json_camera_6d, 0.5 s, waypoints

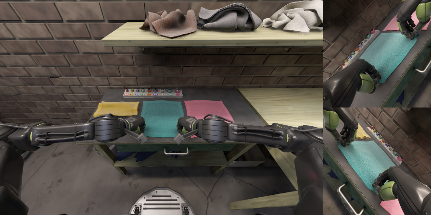R 98 125 523, -3 67 75, -33 -71 62, 0, tips 14 51 118, 22 53 124, 4 58 125, -12 52 121, -28 54 109. L -103 122 525, 2 66 75, -35 71 -61, 0, tips 15 -51 118, 21 -56 124, 4 -58 124, -13 -54 121, -28 -56 109. Base. Head 0 45. Camera 1279, 0 -71 -71
{"right": {"position": [0.098, 0.125, 0.523], "rotation": [-0.942, 0.232, -0.242, -0.334, -0.709, 0.621], "gripper": 0.000, "thumb": [0.014, 0.051, 0.118], "index": [0.022, 0.053, 0.124], "middle": [0.004, 0.058, 0.125], "ring": [-0.012, 0.052, 0.121], "little": [-0.028, 0.054, 0.109]}, "left": {"position": [-0.103, 0.122, 0.525], "rotation": [0.936, 0.253, -0.245, -0.352, 0.709, -0.611], "gripper": 0.000, "thumb": [0.015, -0.051, 0.118], "index": [0.021, -0.056, 0.124], "middle": [0.004, -0.058, 0.124], "ring": [-0.013, -0.054, 0.121], "little": [-0.028, -0.056, 0.109]}, "base": [0.000, 0.000, 0.000], "head": [-0.001, 0.786]}

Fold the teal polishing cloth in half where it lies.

{"right": {"position": [0.099, 0.102, 0.512], "rotation": [-0.946, 0.228, -0.232, -0.325, -0.703, 0.632], "gripper": 0.000, "thumb": [0.017, 0.053, 0.118], "index": [0.021, 0.047, 0.122], "middle": [0.004, 0.051, 0.123], "ring": [-0.013, 0.050, 0.121], "little": [-0.028, 0.051, 0.109]}, "left": {"position": [-0.104, 0.097, 0.513], "rotation": [0.936, 0.253, -0.244, -0.351, 0.710, -0.610], "gripper": 0.000, "thumb": [0.018, -0.064, 0.112], "index": [0.020, -0.043, 0.119], "middle": [0.005, -0.051, 0.122], "ring": [-0.013, -0.053, 0.121], "little": [-0.027, -0.055, 0.109]}, "base": [0.000, 0.000, 0.000], "head": [-0.003, 0.785]}
